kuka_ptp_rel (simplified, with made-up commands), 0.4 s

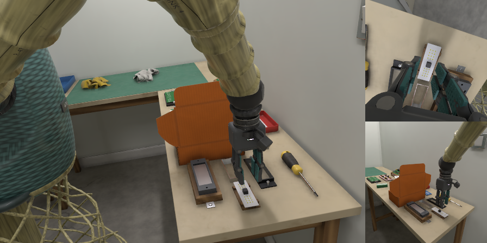R joints 124 35 33 114 -74 -48 -29, 669 -204 85, 1 1 -100, -100 3 -1, 34. Torso joints 658. Camera 456 -809 549, 9 90 -42, 98 -15 -12

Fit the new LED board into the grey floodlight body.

PTP_REL {A1 -0.08, A2 0.09, A3 -0.36, A4 0.30, A5 -0.46, A6 0.43, A7 0.28}
